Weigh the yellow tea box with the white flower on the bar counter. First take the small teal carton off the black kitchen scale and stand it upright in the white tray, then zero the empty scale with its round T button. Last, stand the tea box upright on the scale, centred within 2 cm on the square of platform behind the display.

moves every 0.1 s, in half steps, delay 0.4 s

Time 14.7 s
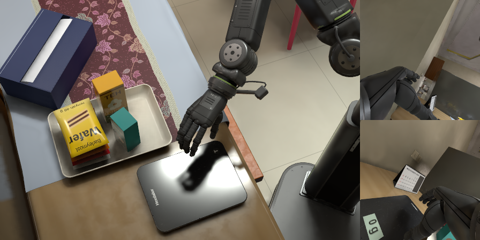C560 R511732365484590460439459432072t512497604i517581606m504582605r489582602l477583589e556677466 L631690314407513533536537586081t513510603i518411604m503411605r489410602l476412586e722756313

R456480535489566492500
R451478538489566492500
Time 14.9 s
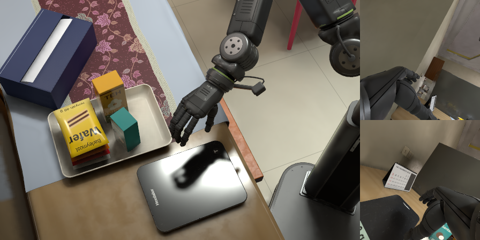C560 R507728368481590461430459441072t512497604i517581606m504582605r489582602l477583589e558676466 L631690314407513533536537586081t513510603i518411604m503411605r489410602l476412586e722756313

R446478542489566492500
R444478543489564492500t500501500i500501500
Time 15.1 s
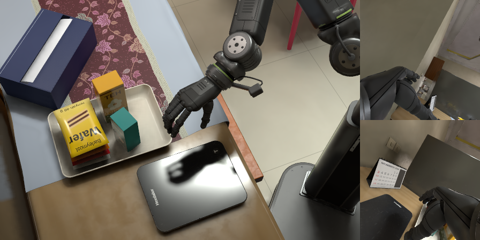C560 R503726371476589462420460456072t512497604i517581606m504582605r489582602l477583589e557677467 L631690314407513533536537586081t513510603i518411604m503411605r489410602l476412586e722756313

R442480545489566490500i500500499m500499500
R440480545489566490500
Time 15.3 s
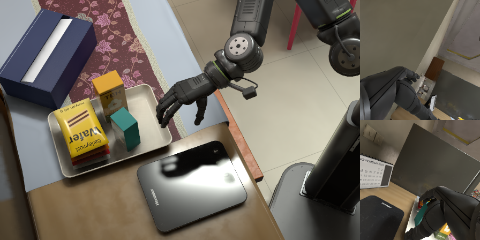C560 R498724375470589465410461480072t512497604i517581606m504582605r489582602l477583589e556677466 L631690314407513533536537586081t513510603i518411604m503411605r489410602l476412586e722756314

R440480545489566492500e480480452
R440478545489566492500e490462440
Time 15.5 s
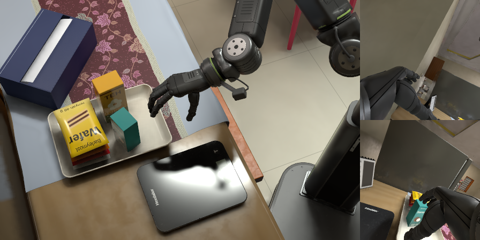C560 R493722379466588468407464499072t512497604i517581606m504582605r489582602l477583589e555676464 L631690314407513533536537586081t513510603i518411604m503411605r489410602l476412586e722756314

R442478545489564492500e500448425
R442476543489564492500i500500501e499454421
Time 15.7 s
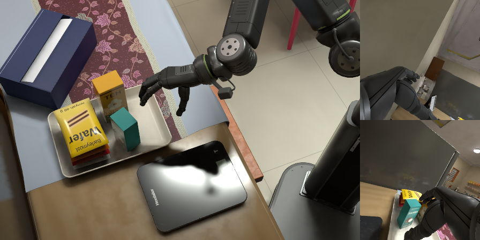C560 R489720382463588471407466514072t513497604i517582606m504582605r489582602l477583589e553675461 L631690314407513533536537586081t513510603i518411604m503411605r489410602l476412586e722756314

R444478541491562492500e495462418
R447478538491558492500e488476423
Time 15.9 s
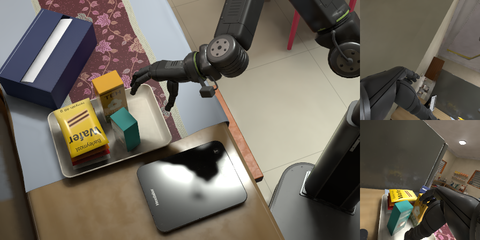C560 R481718387460589477413471539071t513498604i517581605m504581605r489582602l477583589e551674457 L631690314407513533536537586081t513510603i518411604m503411605r489410602l476412586e722756314

R456482533493548495500e486488437
R465486529494538497500e486492447
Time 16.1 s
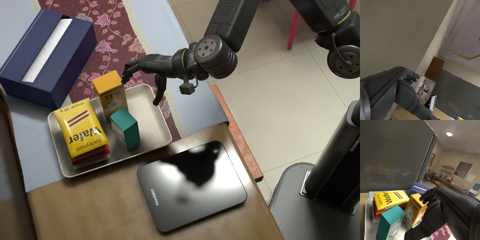C560 R476716391459589482421475556071t513498604i517581605m504581605r489582602l477583589e551669451 L631690314407513533536537586081t513510603i518411604m503411605r489410602l476412586e722756314

R476490522496528497500e493492456
R485492516496518499500e498492465
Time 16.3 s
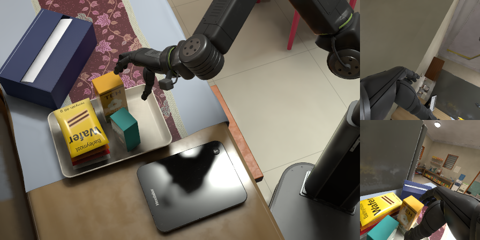C560 R471714395458590487433479571071t513498604i517582606m504581605r489582602l477583589e551666444 L631690314407513533536537586081t513510603i518411604m503411605r489410602l476412586e722756313

R495494507498510500500
hold
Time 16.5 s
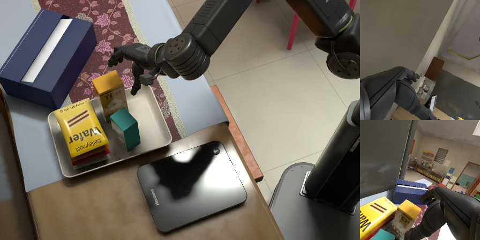C560 R466713397459591491444482581071t513498604i517581606m504581605r489582602l477583589e549665438 L631690314407513533536537586081t513510603i518411604m503411605r489410602l476412586e722756313

hold
hold
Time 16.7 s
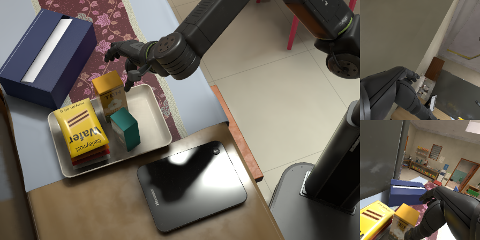C560 R464713399459591493449483584071t513498604i517581606m504581605r489582602l477583589e549664435 L631690314407513533536537586081t513510603i518411604m503411605r489410602l476412586e722756314

hold
R500506502t500503500i500497500m500497500r500496500l500498501
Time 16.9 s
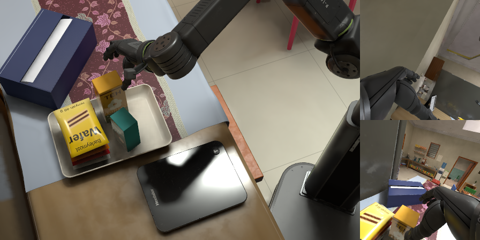C560 R463712400459591494453484587071t513498604i517581606m504581605r489582602l477583589e549663432 L631690314407513533536537586081t513510603i518411604m503411605r489410602l476412586e722756313

R496512501t500506501i500499500m500499500l500496502
R490526500500498500500t500503500m500498500r500499500l500501500
R484538499t500501500i500499500m499500500r500497500l500497501
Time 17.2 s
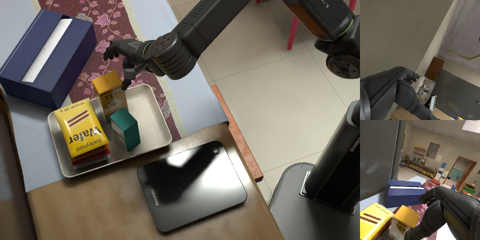C560 R463712400459591494453484587071t513498604i517581606m504581605r489582602l477583589e549663432 L631690314407513533536537586081t513510603i518411604m503411605r489410602l476412586e722756313

R480550501t500504500m500499500r500498500
R478552500502500500500t500501500i500500499m500498500r500499500
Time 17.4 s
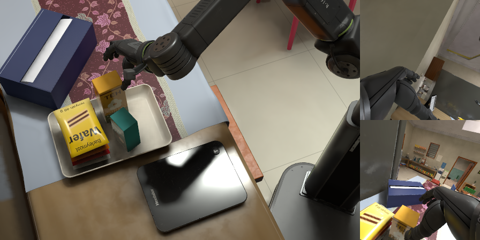C560 R463713400459591494453484587068t513499604i517579606m504580605r490580602l477582589e549663432 L631690314407513533536537586081t513510603i518411604m503411605r489410602l476412586e722756313

R482546499t500501500i500497500m500496500r500499500
R486536500t500502500i500499500m500499500r500496500l499500500
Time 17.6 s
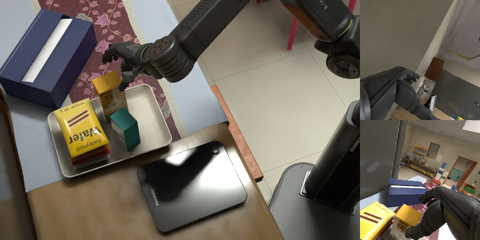C560 R462715399459591494452484586065t513502605i517580606m504579605r490579602l477581590e548664432 L631690314407513533536537586081t513510603i518411604m503411605r489410602l476412586e722756313

R492526499t500508500i500497501m500498500
R496516501t500504500i500496500m500495500r500497500l500498500
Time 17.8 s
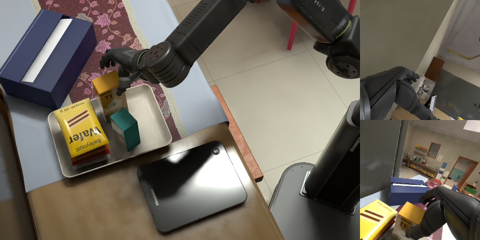C560 R460720399459591494452484586063t513503605i517578606m503579605r490577602l477576591e545666431 L631690314407513533536537586081t513510603i518411604m503411605r489410602l476412586e722756313

Rt500503500i500497500r500496500
R502500502m500495500r500497500
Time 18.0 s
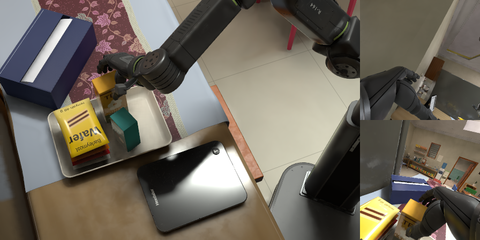C560 R458723399459591495452483586062t513503605i517578605m503577605r490577602l477575592e543668429 L631690314407513533536537586081t513510603i518411604m503411605r489410602l476412586e722756313

Ri500497500
Rt500504500m500495500r500495500l499501499
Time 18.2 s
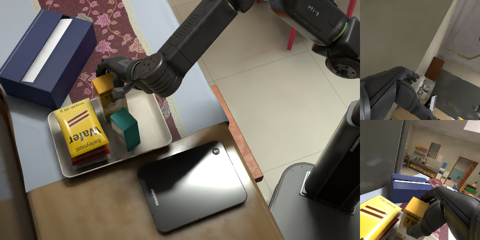C560 R457726399459591495452483586058t513506605i517577606m503577605r490574602l477574592e542669429 L631690314407513533536537586081t513510603i518411604m503411605r489410602l476412586e722756313

Ri500497500m500495500l499501499
Rt500504500i500496500m500495500r500495500l499506498
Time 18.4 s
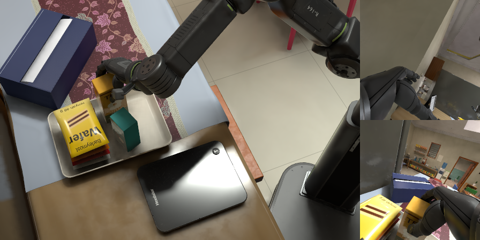C560 R456727399459591495452483586052t513509605i517574606m503572605r490572602l478570593e541670428 L631690314407513533536537586081t513510603i518411604m503411605r489410602l476412586e722756313

Rt500499500m500495500r500495500
Ri500496500m500500499r500495500
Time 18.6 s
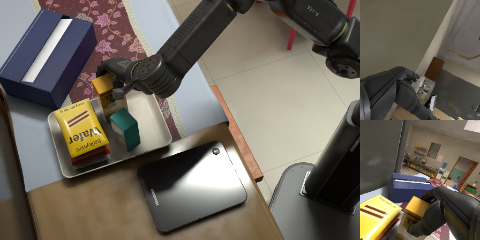C560 R456727399459591495452483586050t513509605i517572606m503570605r490571602l478570593e541670428 L631690314407513533536537586081t513510603i518411604m503411605r489410602l476412586e722756313

Ri500495500m500501500r500500499
Ri500495500r500501500
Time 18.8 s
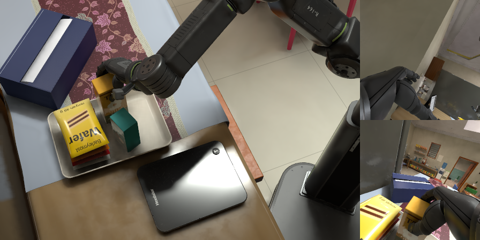C560 R456727399459591495452483586045t513511605i517571606m504567605r490567602l478569593e541670428 L631690314407513533536537586081t513510603i518411604m503411605r489410602l476412586e722756313

Rt499500500i500497500
Rt500506499i500497499m500498499
